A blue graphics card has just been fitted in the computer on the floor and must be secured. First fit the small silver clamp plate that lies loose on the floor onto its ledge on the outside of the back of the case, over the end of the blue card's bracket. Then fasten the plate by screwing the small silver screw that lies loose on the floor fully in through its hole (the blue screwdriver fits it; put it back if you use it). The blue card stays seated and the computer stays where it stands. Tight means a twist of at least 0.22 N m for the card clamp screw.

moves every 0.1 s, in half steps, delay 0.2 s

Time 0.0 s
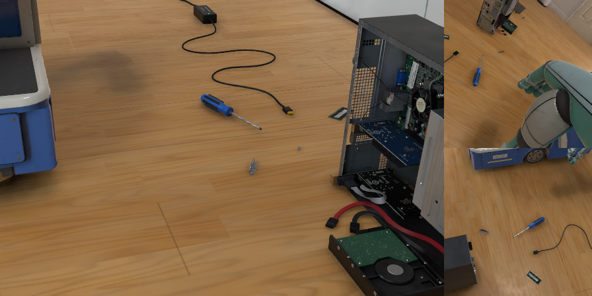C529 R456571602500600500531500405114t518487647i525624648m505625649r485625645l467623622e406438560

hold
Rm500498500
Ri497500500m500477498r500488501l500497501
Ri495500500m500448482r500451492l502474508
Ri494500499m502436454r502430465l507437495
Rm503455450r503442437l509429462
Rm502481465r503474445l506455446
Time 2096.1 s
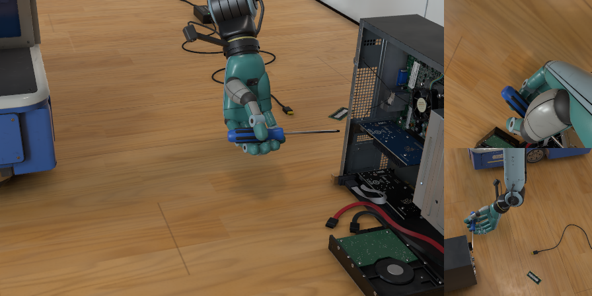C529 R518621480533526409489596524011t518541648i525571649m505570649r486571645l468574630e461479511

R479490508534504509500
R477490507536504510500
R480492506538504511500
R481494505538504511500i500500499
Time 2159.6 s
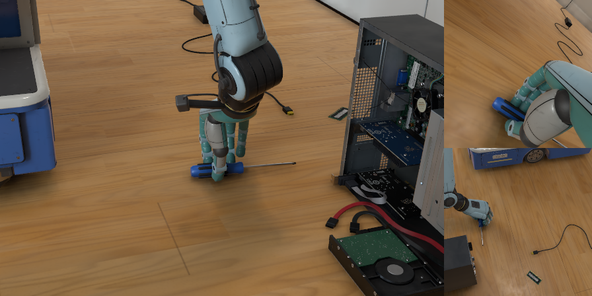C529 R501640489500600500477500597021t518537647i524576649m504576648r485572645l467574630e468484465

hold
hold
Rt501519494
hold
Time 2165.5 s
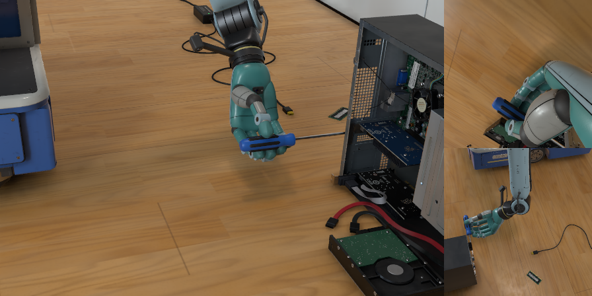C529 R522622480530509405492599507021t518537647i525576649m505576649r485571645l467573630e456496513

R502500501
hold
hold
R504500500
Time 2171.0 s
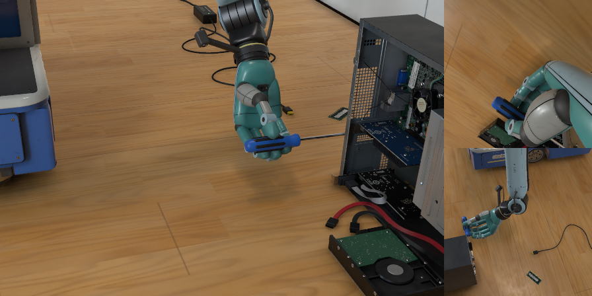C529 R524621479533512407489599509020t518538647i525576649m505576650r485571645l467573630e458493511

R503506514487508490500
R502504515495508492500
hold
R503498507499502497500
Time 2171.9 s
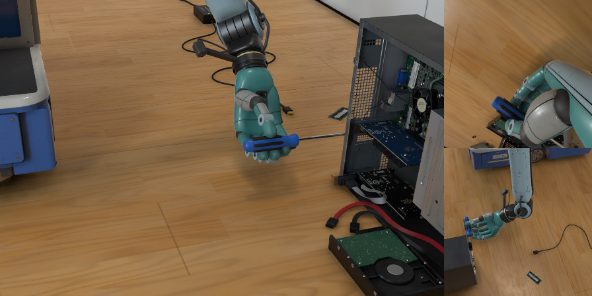C529 R523622481530502405494600500020t518538647i525576649m505576650r485571645l467573630e452503513

R506482494506496513500
R507484497516498512500
R506486499524500510500
R504490500528502508500
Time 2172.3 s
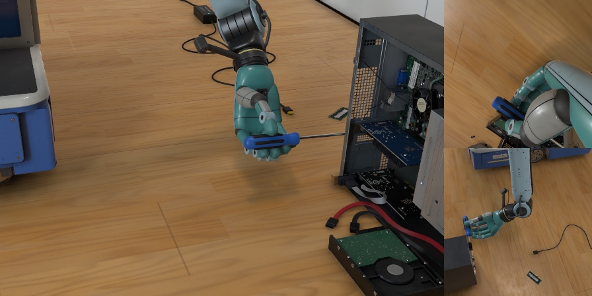C529 R523621480531505405489599502020t518538647i525576649m505576650r485571645l467573630e455499513

R504504505526506495500
R504520509519508484500
R503524511504508479500
R504520509488504481500
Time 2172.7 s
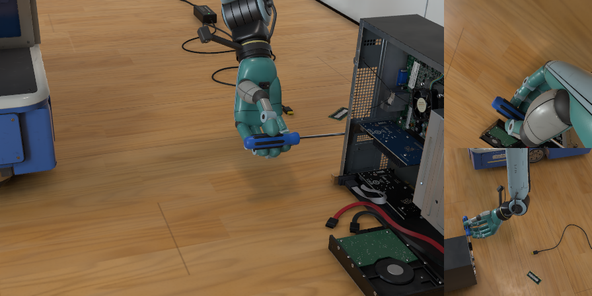C529 R523622481529518406489598515020t518538647i525576649m505576650r485571645l467573630e459490511

R504512505476502485500
R505506503473502490500
R504496500478498498500
R504486498483496504500
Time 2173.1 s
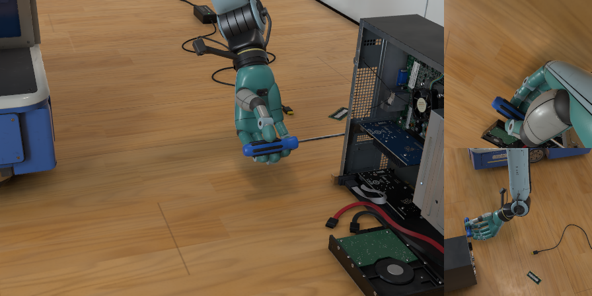C529 R523624481528508404497600507020t518538647i525576649m505576650r485571645l467573630e454500512

R504484498491496506500
hold
hold
hold
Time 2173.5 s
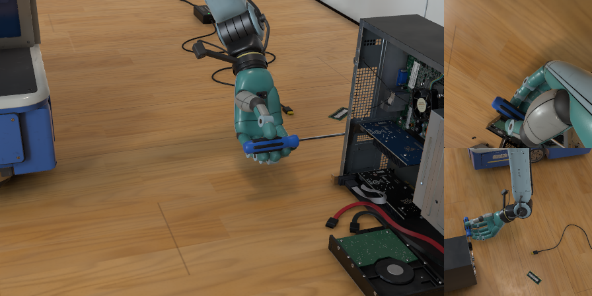C529 R523623481530502404495600501020t518538647i525576649m505576650r485571645l467573630e453503513

hold
R505494496499494502500
R506490490500490504500e505480496
R506488490507490507500t498518494m500494497r501498499
R505488491516494508500
R504488498525498509500
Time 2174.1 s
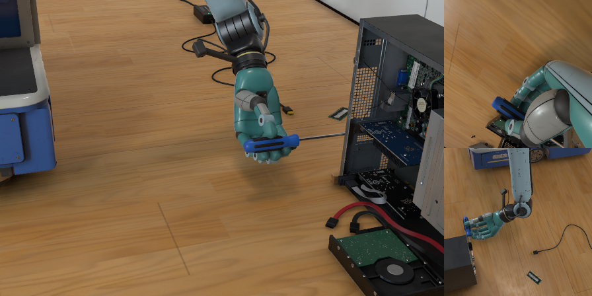C529 R523622480532502405493600500020t518538647i525576649m505576650r485571645l467573630e454501512

R504490500528500508500
R501502503525502501500
R501514506517506492500
R500518507502506485500
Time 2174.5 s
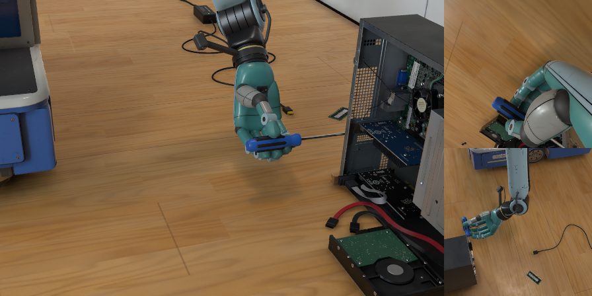C529 R524621479534515407489599511020t518538647i525576649m505576649r486571644l467573630e458490511

R501514506488504485500
R502510504477502488500
R501506503473502490500
R501498506476502497500
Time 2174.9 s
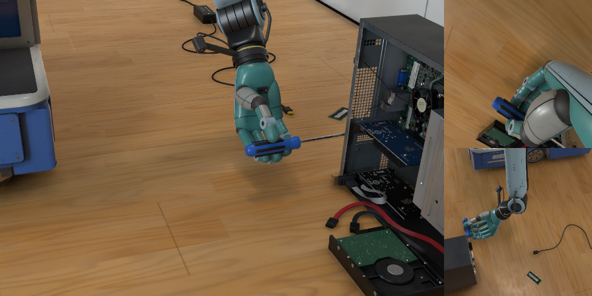C529 R524624480532514406495599513020t518538647i525576649m505576649r486571644l467573630e455495511

R500488507483504504500
hold
hold
R501494503
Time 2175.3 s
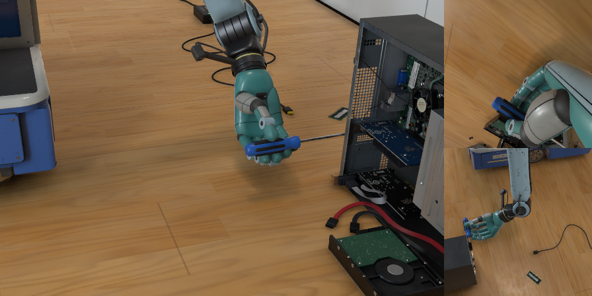C529 R524623480531503405497600502020t518538647i525576649m505576649r486571644l467573630e452503512

Rt500518494r500499500
hold
hold
hold
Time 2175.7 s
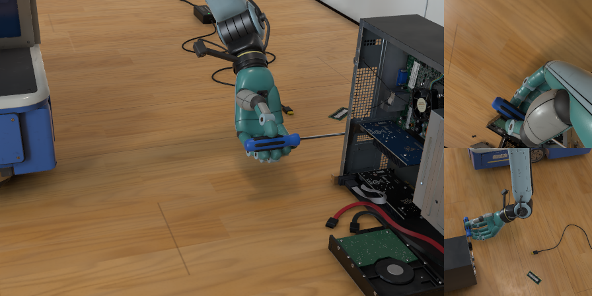C529 R523622481530502405495600500020t518538647i525576649m505576649r486572645l467573630e452503513

R504500500
hold
hold
hold
R502498501
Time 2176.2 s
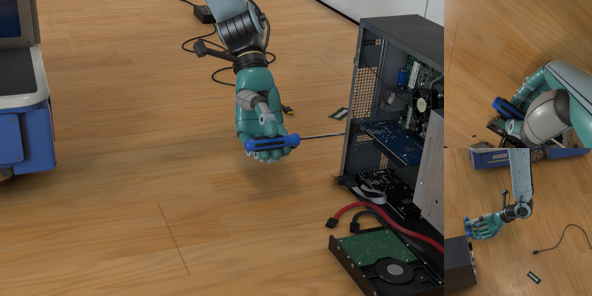C529 R524622481530501405495600500020t518538647i525576649m505576649r486572645l467573630e452504513

hold
hold
R504496500511500505500t500521492i499487496m500493497r500498499
R504494500521500508500t501523491i499485495m500492497
R504492500522500506500t501525491i499484495m500491497l500499500
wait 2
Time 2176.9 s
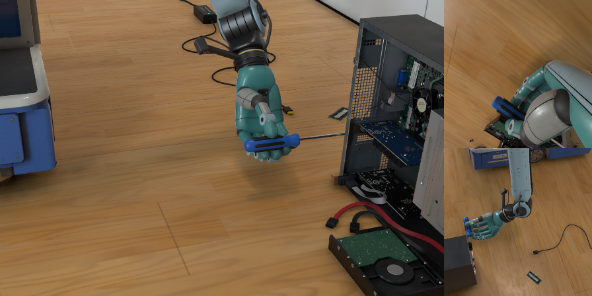C529 R524622481530509405492599507020t518538647i525576649m504576649r486571644l467573630e455498512

hold
hold
hold
R504494500514500504500
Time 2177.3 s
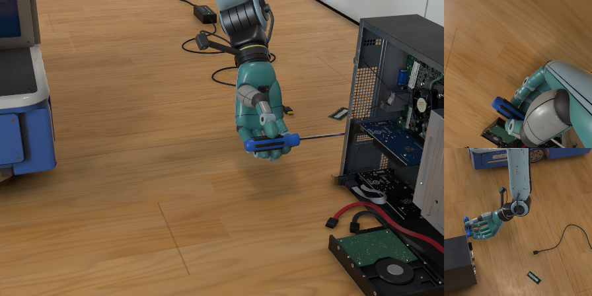C529 R524622481530512405492599510020t518538647i525576649m504575649r486571644l467573630e456495512

R504492500525500509500
R506488499538500511500
R504488498540500511500
R506488499532500508500
hold
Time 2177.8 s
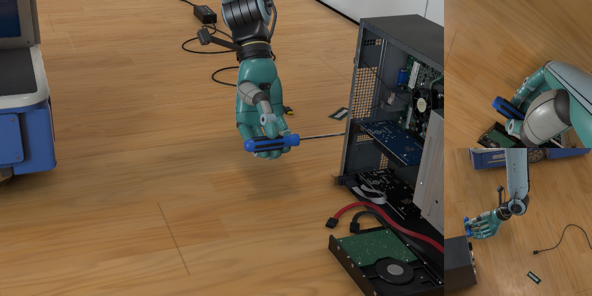C529 R524622481529525408487597522020t518538647i525576649m504576649r486571644l467573630e461485510

hold
hold
Ri499482494m501489495r500499500
hold
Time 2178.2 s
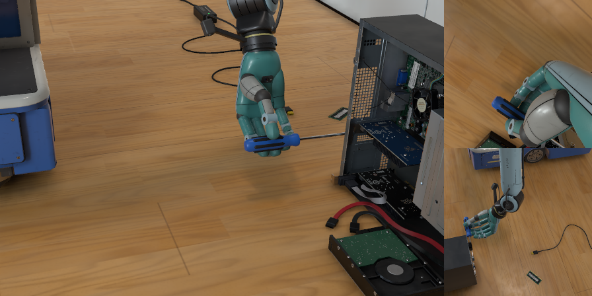C529 R524622481528535411485594532020t518539647i525577649m504576650r486571644l467573630e464480508

R504498500504500500500
R504494500512500503500
R504492498522500506500
R504492498522500506500
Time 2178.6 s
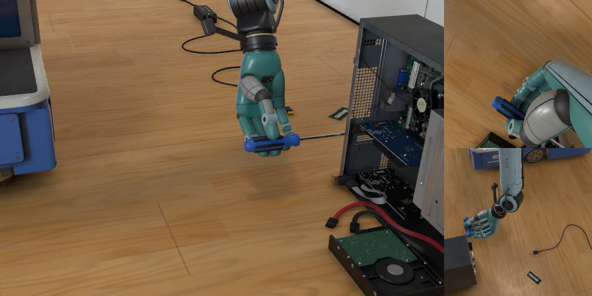C529 R524622481528536411484593533020t518539647i525577649m505576650r486572645l467573630e464479507

hold
Rt500523492i499484495r500497499l500499500
Rt503510497i500494499m500499501l500501500
Rt500485506i501508503m500506504r499501501
